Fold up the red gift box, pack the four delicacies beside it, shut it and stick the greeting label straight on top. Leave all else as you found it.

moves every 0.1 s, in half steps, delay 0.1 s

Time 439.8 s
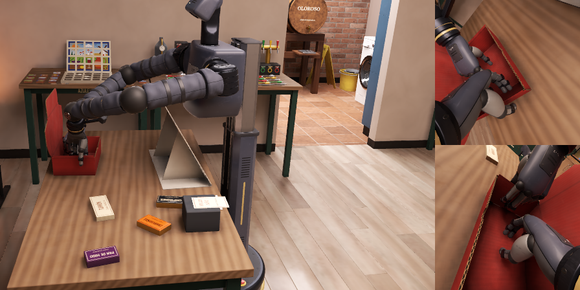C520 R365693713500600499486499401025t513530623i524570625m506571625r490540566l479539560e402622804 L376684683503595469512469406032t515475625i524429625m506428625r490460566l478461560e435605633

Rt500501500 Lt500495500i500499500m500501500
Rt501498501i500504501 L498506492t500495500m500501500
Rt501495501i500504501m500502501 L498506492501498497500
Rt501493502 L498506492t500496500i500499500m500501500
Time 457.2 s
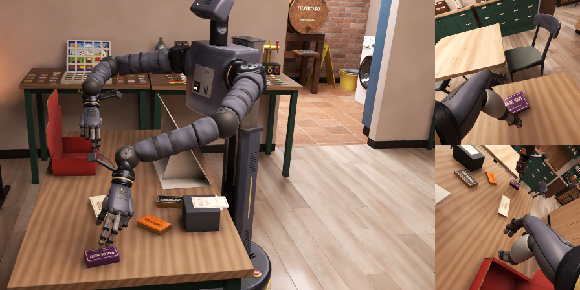C520 R393661674501600500518500402041t515519624i524574625m506575625r490540566l479539560e387607777 L426676538461591484461500592096t515510624i524397625m506396625r490460565l479461560e508611599

hold
hold
L500500500
hold
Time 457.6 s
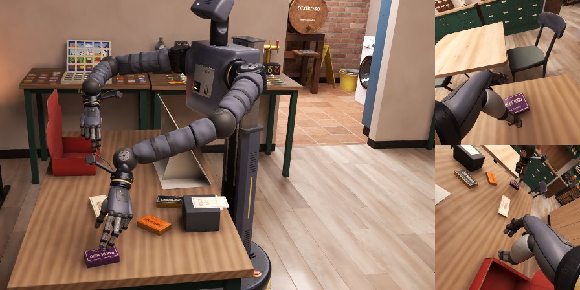C520 R394661674501600500518500402041t515519624i524574625m506575625r490540566l479539560e387607777 L426676538461591483460500592096t515510624i524397625m506396625r490460565l479461560e507611599

L498516501t500493500i500506500m500506500
L497542499500502500500
L497558499t500494500i500505500m500506500
L497560499t500494500i500505500m500506500
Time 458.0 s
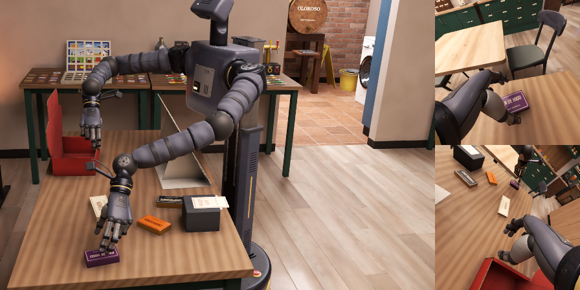C520 R394661674501600500518500402041t515519624i524574625m506575625r490540566l479539560e387607777 L426684538461591484461500592086t515503624i524403625m506402625r490460565l479461560e505615601

L500552500t500493500i500506500m500505500
L500536500t500493500i500506500m500505500
L500518500t500493500i500505500m500505500
Lt500493500i500506500m500505500
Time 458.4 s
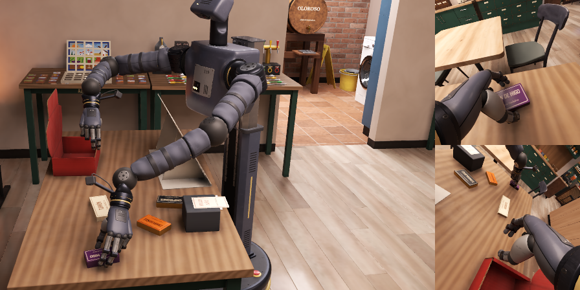C520 R393661674501600500518500402041t515519624i524574625m506575625r490540566l479539560e387607777 L426692538461591484461500592071t515495624i524410625m506408625r490460565l479461560e502620604

Lt500494500i500506500m500505500
Lt500495500i500506500m500505500
Lt500495500i500505500m500505500
Lt500496500i500505500m500505500
